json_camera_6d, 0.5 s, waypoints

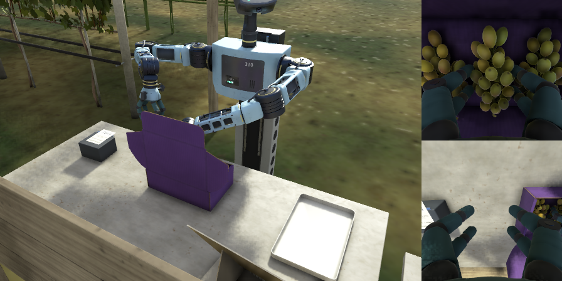R -257 -100 1398, -6 91 42, 87 25 -42, 49, tips 19 -33 131, 19 33 131, -19 33 131, -19 -33 131. L -78 144 1299, 2 84 54, 86 26 -43, 49, tips 19 32 131, 19 -33 131, -19 -37 131, -19 34 131. Base. Camera 856, -1 -85 -53
{"right": {"position": [-0.257, -0.100, 1.398], "rotation": [0.489, -0.340, 0.803, 0.870, 0.251, -0.423], "gripper": 0.049, "thumb": [0.019, -0.033, 0.131], "index": [0.019, 0.033, 0.131], "middle": [-0.019, 0.033, 0.131], "ring": [-0.019, -0.033, 0.131]}, "left": {"position": [-0.078, 0.144, 1.299], "rotation": [0.502, -0.478, 0.721, 0.865, 0.261, -0.429], "gripper": 0.049, "thumb": [0.019, 0.032, 0.131], "index": [0.019, -0.033, 0.131], "middle": [-0.019, -0.037, 0.131], "ring": [-0.019, 0.034, 0.131]}, "base": [0.000, 0.000, 0.000]}

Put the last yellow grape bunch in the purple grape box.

{"right": {"position": [-0.257, -0.100, 1.398], "rotation": [0.489, -0.340, 0.804, 0.871, 0.252, -0.423], "gripper": 0.050, "thumb": [0.019, -0.033, 0.131], "index": [0.019, 0.033, 0.130], "middle": [-0.019, 0.033, 0.131], "ring": [-0.019, -0.033, 0.131]}, "left": {"position": [-0.072, 0.084, 1.264], "rotation": [0.521, -0.468, 0.714, 0.854, 0.277, -0.441], "gripper": 0.077, "thumb": [0.019, 0.046, 0.131], "index": [0.019, -0.047, 0.131], "middle": [-0.019, -0.046, 0.131], "ring": [-0.019, 0.046, 0.131]}, "base": [0.000, 0.000, 0.000]}
